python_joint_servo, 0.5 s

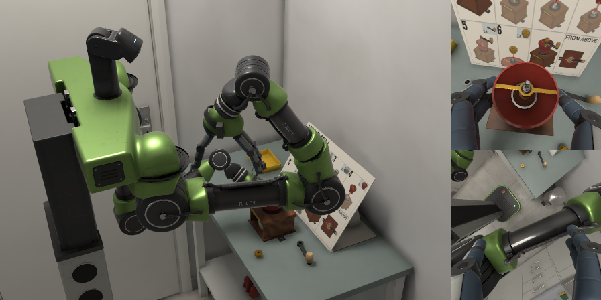R joints 14 81 134 -14 109 9, 245 -232 1385, 5 1 -100, 84 -54 4, 126, tips 0 -75 146, 12 74 147, -12 74 147. L joints 0 -7 125 40 -76 81, 557 159 923, 71 3 -71, 5 -100 0, 82, tips 0 51 145, 12 -52 146, -12 -44 146. Torso joints 589. Base. Camera -143 -1225 2103, 30 79 -54, 92 -38 -4
right.servo_j([0.244, 1.405, 2.334, -0.244, 1.911, 0.155])
right.gripper.move(0.126)
right.move_thumb(0.000, -0.075, 0.146)
right.move_index(0.012, 0.074, 0.147)
right.move_middle(-0.012, 0.074, 0.147)
left.servo_j([0.006, -0.118, 2.177, 0.698, -1.319, 1.407])
left.gripper.move(0.082)
left.move_thumb(0.000, 0.051, 0.145)
left.move_index(0.012, -0.052, 0.146)
left.move_middle(-0.012, -0.044, 0.146)
torso.move(0.589)
base.move(0.000, 0.000, 0.000)

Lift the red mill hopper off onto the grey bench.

left.servo_j([0.001, -0.034, 2.297, 0.672, -1.474, 1.541])
left.gripper.move(0.066)
left.move_thumb(0.000, 0.046, 0.145)
left.move_index(0.012, -0.048, 0.147)
left.move_middle(-0.012, -0.039, 0.146)
